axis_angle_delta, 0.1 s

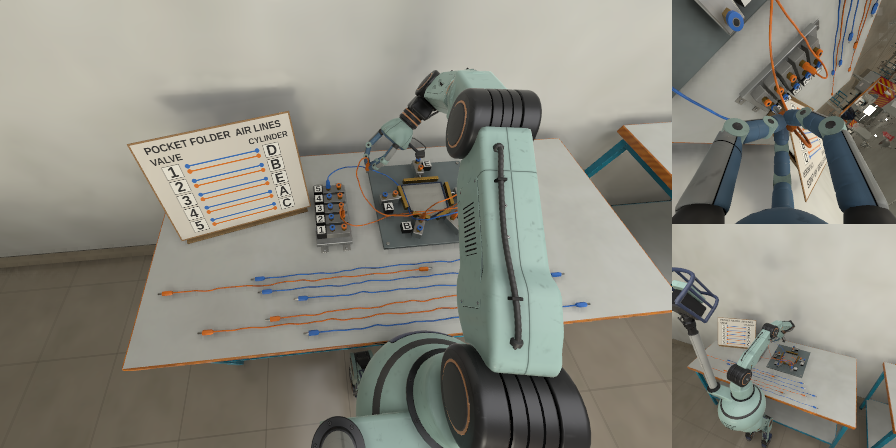R 576 51 961, -31 64 -70, -32 62 71, 1, tips 0 -5 143, 10 2 145, -10 2 145. Base. Head -5 60. Camera 35 204 1551, 50 -4 -87, -9 -100 0

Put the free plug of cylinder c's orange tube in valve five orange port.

position: 0.1 2.4 -0.7; gripper: 0.0; thumb: 0.0 0.8 -0.4; index: -1.8 -0.7 -1.1; middle: 1.9 -0.7 -1.1
base: 0.0 0.0 0.0
